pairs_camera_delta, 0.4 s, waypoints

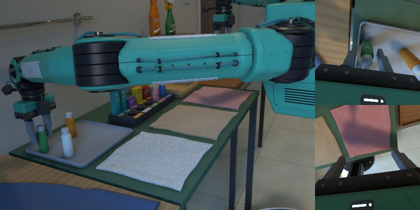R 279 -262 1253, 6 94 33, 57 -30 77, 110. L -353 93 895, 6 94 33, 48 -32 82, 46. Base. Camera 1173, -6 -94 -33

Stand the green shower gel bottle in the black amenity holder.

R: position x=+0 y=+0 z=+0 | L: position x=+0 y=+0 z=+0 rotation rx=-0.1 ry=+0.0 rz=+0.0 grip=-8 | base forward=+0 left=+0 turn_left=+0.0
